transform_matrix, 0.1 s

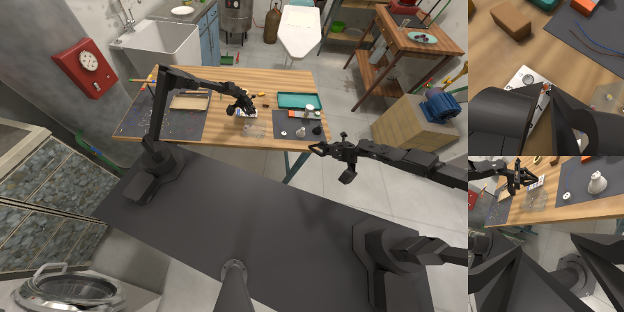R 301 -147 181, 31 69 -65, 60 -67 -43, 66. L 551 175 40, 35 -47 -81, -80 -60 0, 11. Camera -144 25 691, 48 19 -85, 37 -93 0
right matrix: 0.739 0.597 0.311 0.301 0.253 -0.674 0.694 -0.147 0.624 -0.435 -0.649 0.181; gripper: 0.066
left matrix: 0.481 -0.803 0.352 0.551 -0.650 -0.596 -0.471 0.175 0.588 -0.002 -0.809 0.040; gripper: 0.011

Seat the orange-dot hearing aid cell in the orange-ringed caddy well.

right matrix: 0.739 0.598 0.311 0.301 0.253 -0.674 0.694 -0.147 0.625 -0.434 -0.649 0.181
left matrix: 0.483 -0.801 0.354 0.554 -0.648 -0.598 -0.472 0.178 0.590 -0.001 -0.808 0.032; gripper: 0.007
